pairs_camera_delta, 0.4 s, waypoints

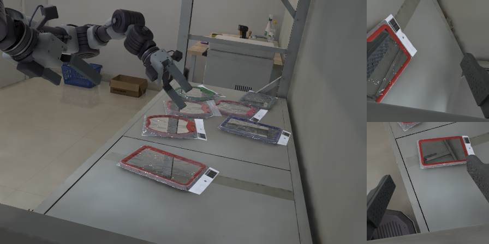R -235 -95 755, 40 34 85, 90 4 -44, 104. L 1 -74 1000, 60 77 -22, 13 -37 -92, 104. Camera 517, 12 -92 -37

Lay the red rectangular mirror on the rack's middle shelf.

R: position x=+0 y=+0 z=+0 rotation rx=+0.0 ry=+0.0 rz=-0.1 | L: position x=-2 y=+92 z=-14 rotation rx=-12.9 ry=-10.2 rz=+7.7
